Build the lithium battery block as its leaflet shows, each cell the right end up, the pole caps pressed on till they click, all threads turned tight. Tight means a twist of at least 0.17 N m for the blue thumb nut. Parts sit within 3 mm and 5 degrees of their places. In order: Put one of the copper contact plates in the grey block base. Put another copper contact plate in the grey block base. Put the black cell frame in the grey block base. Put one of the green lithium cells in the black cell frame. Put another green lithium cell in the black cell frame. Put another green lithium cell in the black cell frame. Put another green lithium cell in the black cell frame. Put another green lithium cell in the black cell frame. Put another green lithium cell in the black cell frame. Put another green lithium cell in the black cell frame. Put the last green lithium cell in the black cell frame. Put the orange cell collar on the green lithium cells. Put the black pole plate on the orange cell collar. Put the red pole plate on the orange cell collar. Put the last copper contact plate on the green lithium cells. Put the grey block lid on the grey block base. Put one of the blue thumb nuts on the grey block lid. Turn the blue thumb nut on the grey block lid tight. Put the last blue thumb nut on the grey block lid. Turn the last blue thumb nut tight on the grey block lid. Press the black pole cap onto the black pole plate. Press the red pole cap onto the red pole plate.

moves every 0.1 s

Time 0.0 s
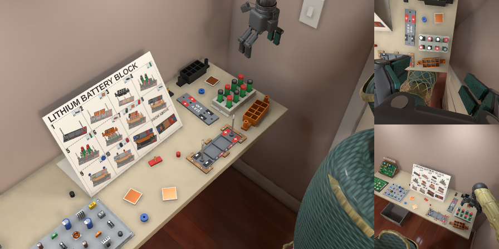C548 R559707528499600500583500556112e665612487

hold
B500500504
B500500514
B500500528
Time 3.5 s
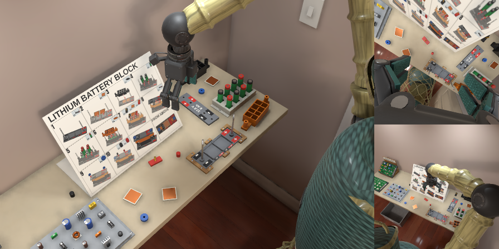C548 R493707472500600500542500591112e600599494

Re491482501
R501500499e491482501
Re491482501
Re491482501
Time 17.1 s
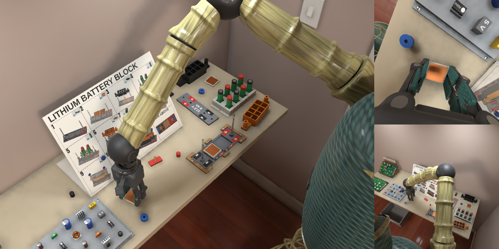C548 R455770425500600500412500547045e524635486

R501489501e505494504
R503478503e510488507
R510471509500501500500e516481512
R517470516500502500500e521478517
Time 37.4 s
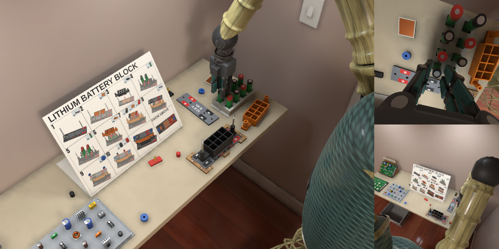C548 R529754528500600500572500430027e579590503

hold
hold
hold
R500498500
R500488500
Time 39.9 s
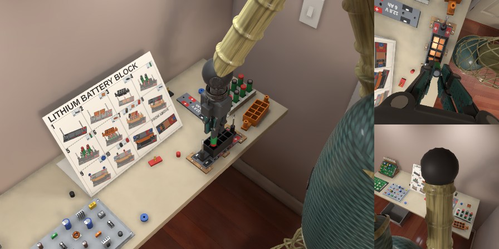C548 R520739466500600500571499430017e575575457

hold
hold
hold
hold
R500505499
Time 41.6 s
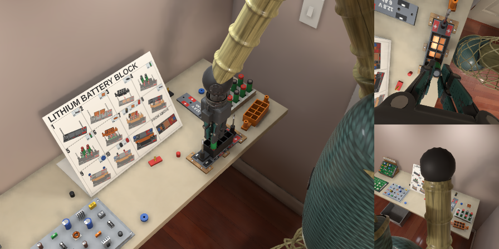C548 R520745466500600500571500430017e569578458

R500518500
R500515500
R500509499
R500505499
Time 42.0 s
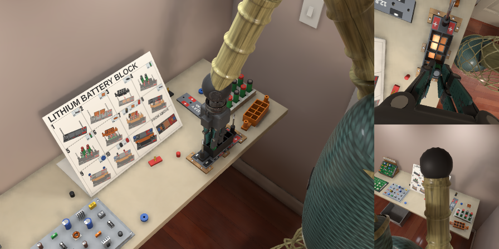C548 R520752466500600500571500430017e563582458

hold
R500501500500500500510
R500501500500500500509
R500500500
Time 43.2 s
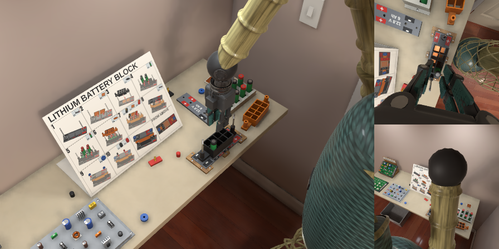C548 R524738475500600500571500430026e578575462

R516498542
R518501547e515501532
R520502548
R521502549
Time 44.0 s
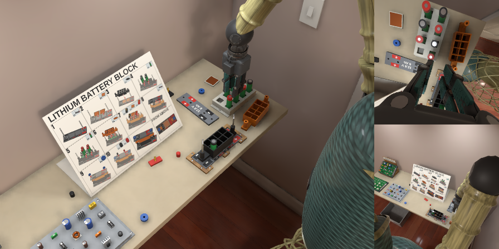C548 R539739516500600499572500431027e593577490

R515505538
R512509530
R508514519
R504518511501500500500
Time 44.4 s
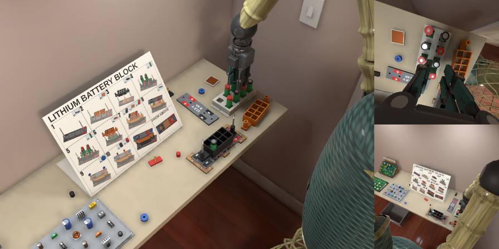C548 R544743527500600499572499431029e595581499

R501514505
R500508501
hold
hold
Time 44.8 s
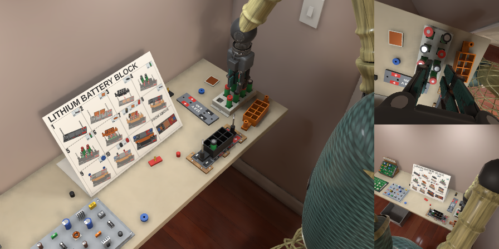C548 R544747528500600500572500431029e592583501

hold
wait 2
R501507499
R501514498
R500516499
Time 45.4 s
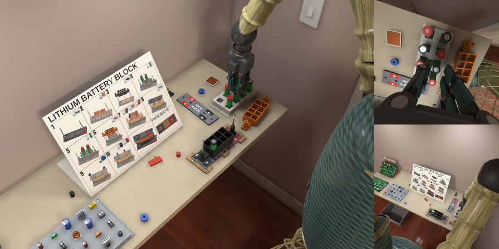C548 R544750528500600500572500431029e589584502

R499512499
R500507499
R501504499
hold
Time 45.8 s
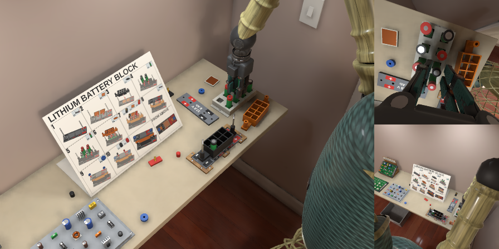C548 R544754528500600500572500431029e586587503

hold
R500500500500500500479
hold
hold
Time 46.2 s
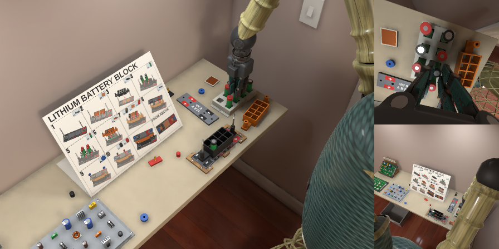C548 R544754528500600500572500431018e586587503

hold
R500497500
R500487499e512492497
R500474499e522485491
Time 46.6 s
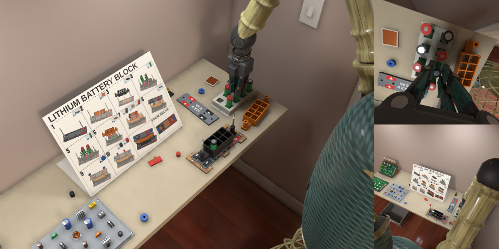C548 R544752528500600500572500431017e588585503

R499459498e531479483
R498451495e536476476
R493452486e529478471
R487460475e518481469
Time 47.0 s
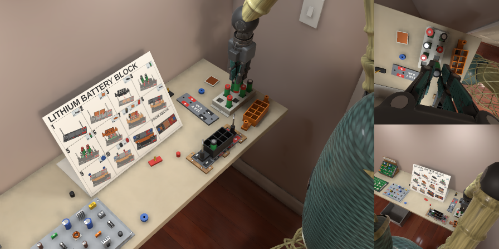C548 R544736526500600500572500430017e602576493

R481476465e501487470
R476490457e487493473
R475501453e479497474
R474505450e475499475
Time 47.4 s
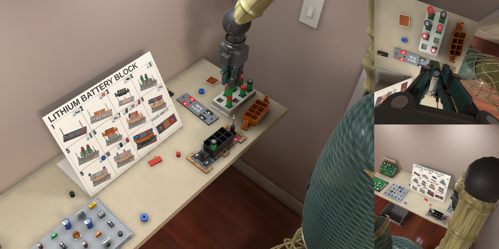C548 R534727508500600501572500431017e598572480

R474506450e475501476
R474506450e475502475
R474507450499501500500e476503475
R475507452e477504476
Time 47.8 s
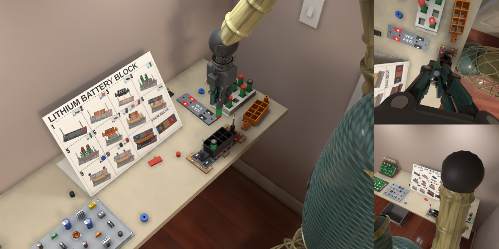C548 R523730486501600501572500430017e587572467

R478508458e478504480
R483510466e480505485
R488516477e479508493
R493521487e479510499
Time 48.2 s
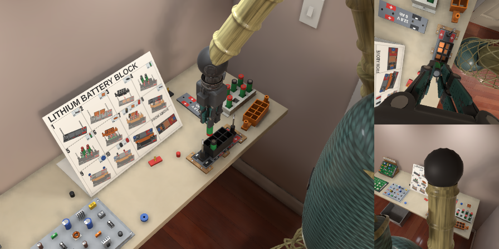C548 R517733472501600500571500430017e577574459

R496517495e485508502
R499509498e492505502
R500503499e497501501
Re499500500
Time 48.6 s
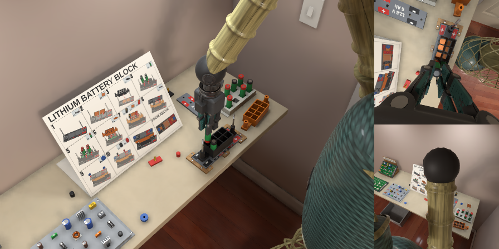C548 R515740470501600500571499430017e572577459

hold
hold
hold
hold
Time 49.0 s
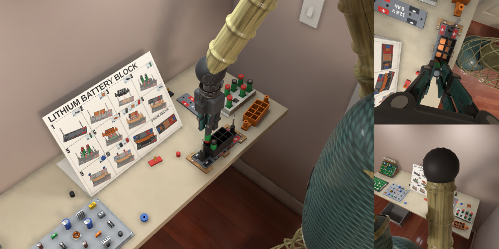C548 R515740470501600500571499430017e572577459

R501503500500500501500
R501507500
R501508500
R500506500
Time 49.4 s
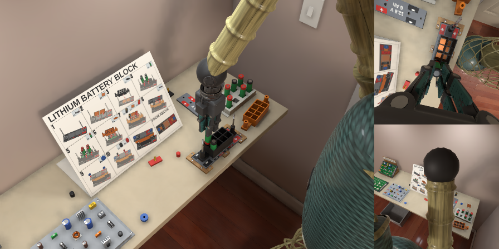C548 R515742470500600500571500430017e571578460

R500504500
R500503500
hold
hold
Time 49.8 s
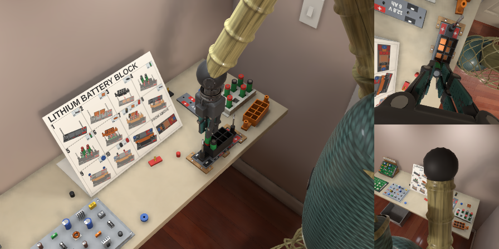C548 R515744470500600500571500430017e569579460

hold
R500507500
R500513500
R500514500
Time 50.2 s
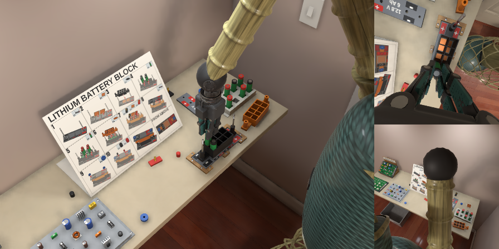C548 R516746470500600500571500430017e567581461

R500511500
R501507499501501501500
R500504499
R500501500500500500500
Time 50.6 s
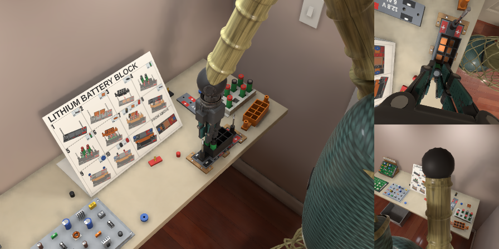C548 R515750470499600500571501429017e563582460

R500500500500500500510
R500500500500500500509
hold
hold
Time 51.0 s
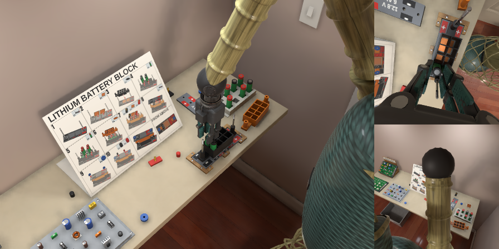C548 R515750470499600500571501429026e563583460

R500498500
R501489501
R502480503e519488503
R505478510e523488508
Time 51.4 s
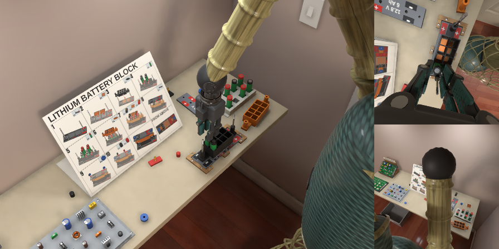C548 R516746471499600500571501429026e567580460

R508481519
R511491529
R514499537
R518504543
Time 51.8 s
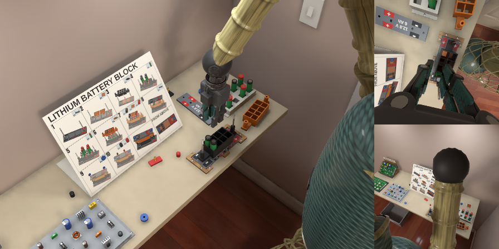C548 R519741480499600500571501429026e575577468

R519505547500499499500
R520505550e513505537
R520505550e515505536
R520505550e515506533
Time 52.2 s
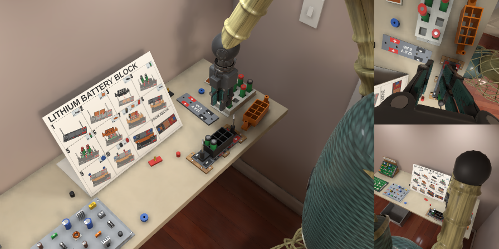C548 R527743501500600499572500430026e581579484

R520504550
R520504550
R519505550
R518505547e516509528
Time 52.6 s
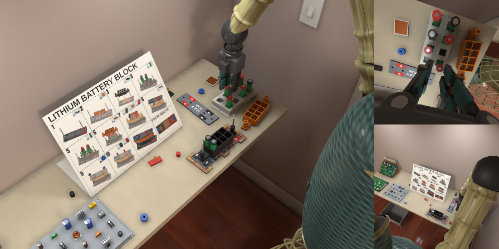C548 R537745525500600499572500430026e588583498

R517504543
R514502534
R509501525
R505501514
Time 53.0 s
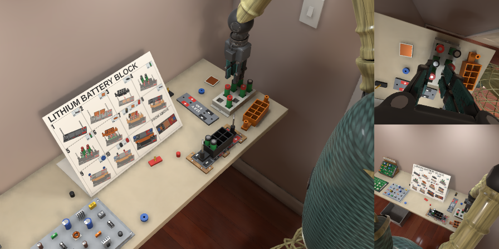C548 R543747541500600500572500430026e595586508

R502501506
R501501502
hold
R500500500500499500500
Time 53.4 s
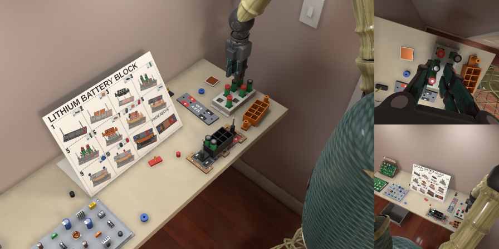C548 R543747543500600500572500430026e594586509

hold
hold
R499507500
R499513500
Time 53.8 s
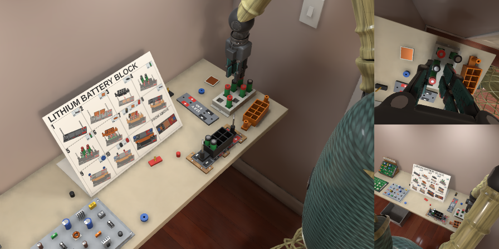C548 R543748543500600500572500431026e594587509

R499515500500500500503
R500512500
R501507499
R500503499
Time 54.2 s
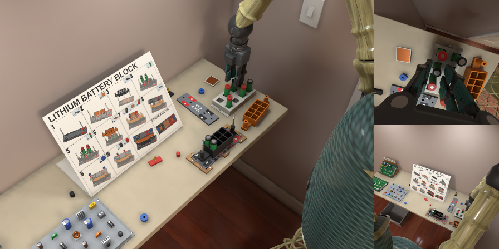C548 R543754543500600500572500431029e590590512

hold
hold
R500500500500500500479
hold
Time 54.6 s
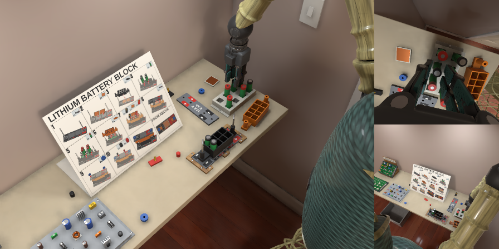C548 R543754543500600500572500431029e590590512

R500500499
hold
R500498499
R500488500e509493496
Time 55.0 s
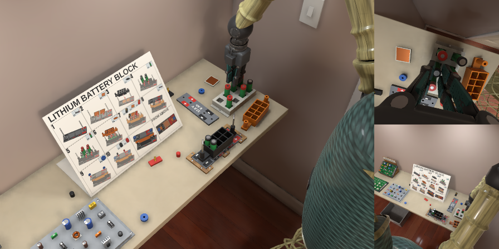C548 R543754543500600500572500431017e590590511

R500475500e518486490
R500460498e526479483
R499451495e530476477
R497451487e527476472
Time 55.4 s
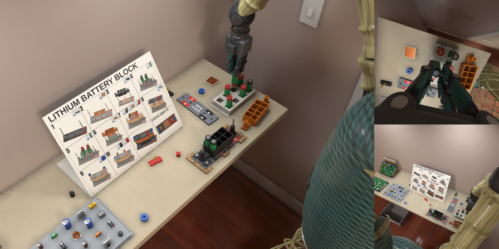C548 R543739542499600500572500431017e600582505

R494457477e521478468
R491469464e510481466
R489480454500501499500e501484466
R488490449e494487468
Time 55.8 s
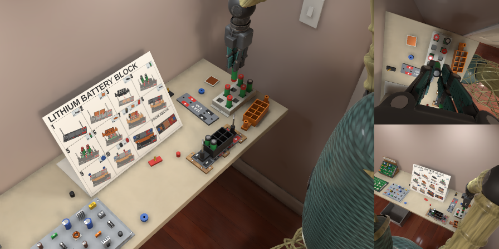C548 R540725528500600501572501430017e605573490

R488495447
R488498447
R488498446499500501500
R487498445e493494472
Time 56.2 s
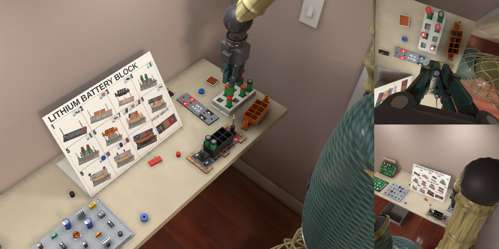C548 R535723505500600501571501430017e601569475

R488499446e493495473
R488503449e489497474
R489509452e484500478
R490521461e475505486
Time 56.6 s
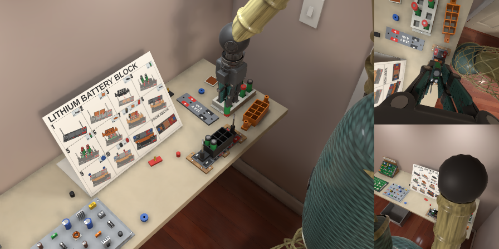C548 R530724483500600501571501430017e596568462

R493531470e466511494
R496532483e467512502
R498527493e473511506
R500518497e483509507
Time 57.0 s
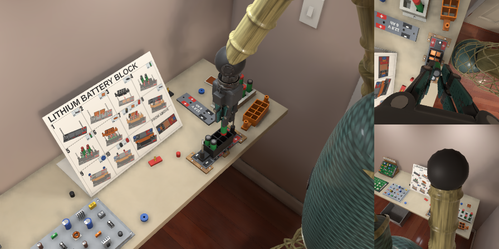C548 R528737475500600500571500430017e582572461

R500509499e491505503
R500503499e496502501
Re499501500
hold
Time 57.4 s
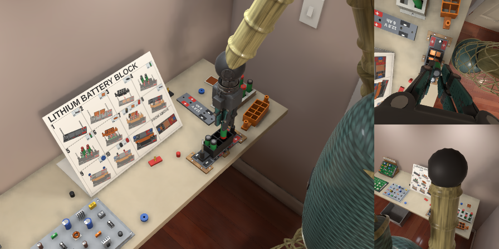C548 R528739474499600500571500430017e580574461

hold
R500500500
R500500500
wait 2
R501504500
R501508499500501500500
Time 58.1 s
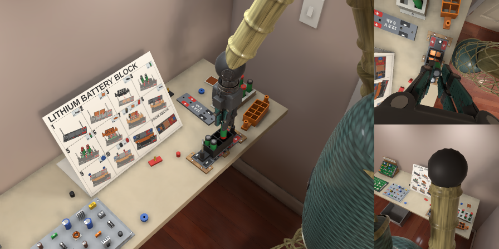C548 R528740475499600500571500430017e579574462

R501508499
R500506500
R501504500
R501503500
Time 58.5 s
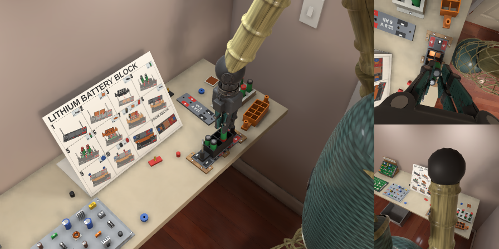C548 R529743475499600500571500429017e576576462

hold
hold
hold
R500508500
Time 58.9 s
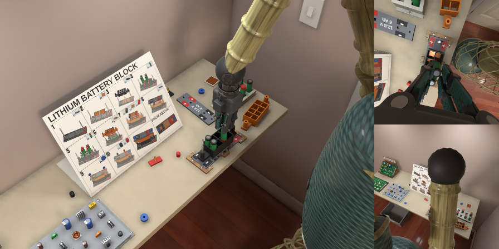C548 R529744475499600500571500429017e576576462

R500516500
R499518500
R500515499
R500509499
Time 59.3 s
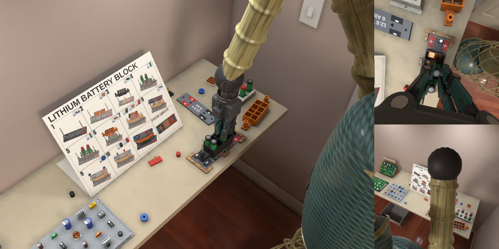C548 R529751474500600500571500429017e569580464

R501505500
R500502500
R500501500499500501510
R500501500500500500509
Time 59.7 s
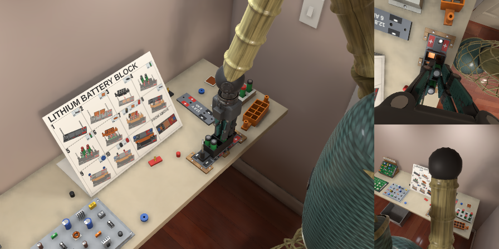C548 R529752475499600500571500429018e568581465

R500501500500500500500
hold
R500497499e504498504
R501488500
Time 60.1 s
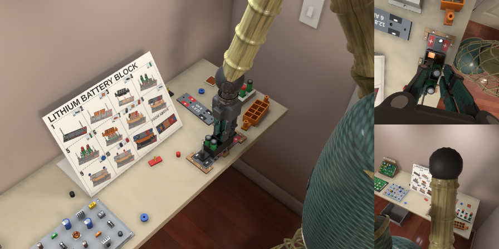C548 R529751475499600499571500429026e568581465

R501477502
R503467507
R507463515
R513471528e539486512
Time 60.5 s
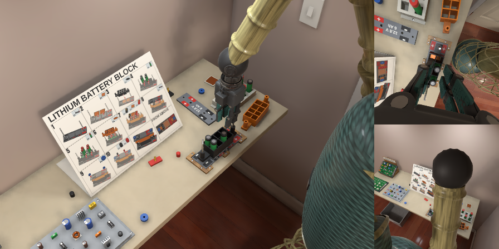C548 R531737479499600500571501430026e582573464

R517485538e529494522
R518499543500499499500e517501528
R520507545e509505530
R521511546e507507531
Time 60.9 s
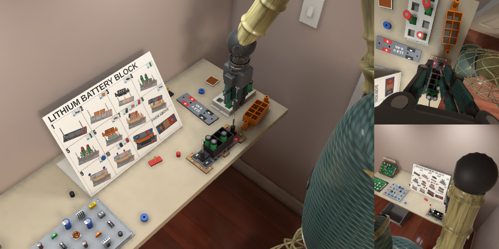C548 R538736496499600499571500430026e591573477

R522511546e507508531
R522511547e508509530
R521511548e508509530
R521511547e509511530
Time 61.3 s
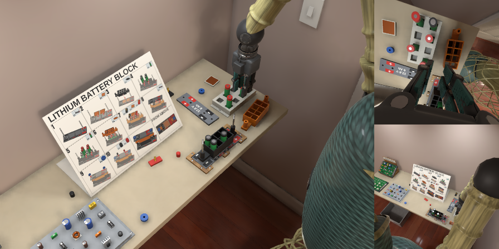C548 R548742519499600499571500430026e596576491

R521511547e510511529
R520511544501499499500e510511527
R518510540e509511524
R514507531e507508518
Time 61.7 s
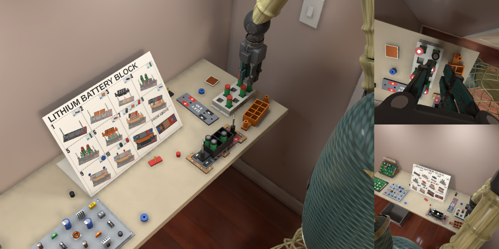C548 R556746537500600499572499431026e602581505

R510505523e504506512
R506503513e500503506
R503502506e498502502
R501501502e498500500
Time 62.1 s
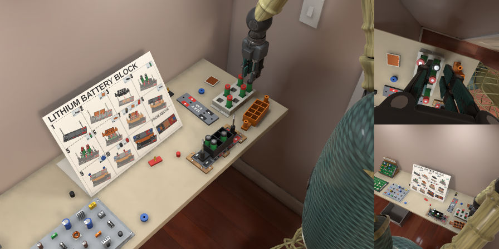C548 R558747542500600499572500431026e604583509

Re498500500
hold
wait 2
R500507500
R500514500
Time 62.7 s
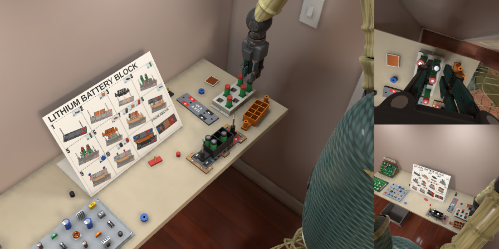C548 R558748542500600500572500431026e602584509

R500516501
R500513500
R500508499
R500503499501500500500
